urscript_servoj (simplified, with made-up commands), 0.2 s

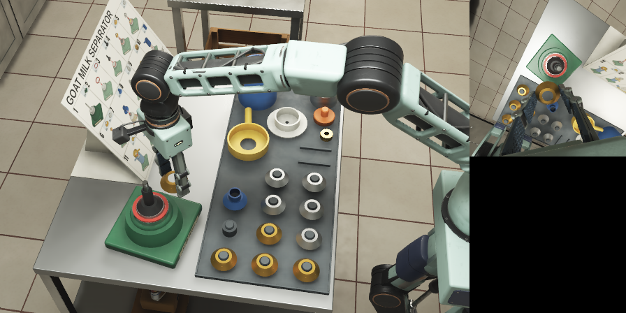R joints -12 45 -19 65 14 73 -52, 643 13 1063, -1 0 -100, 71 -71 -1, 55. Torso joints 412. Base. Camera 391 713 2028, 11 -62 -78, -99 -16 -2
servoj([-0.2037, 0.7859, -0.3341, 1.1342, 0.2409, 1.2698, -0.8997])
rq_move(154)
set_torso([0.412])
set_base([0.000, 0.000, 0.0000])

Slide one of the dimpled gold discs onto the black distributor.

servoj([-0.1536, 0.9353, -0.3151, 0.8176, 0.2532, 1.4264, -0.8652])
rq_move(162)
set_base([0.000, 0.000, -0.0001])
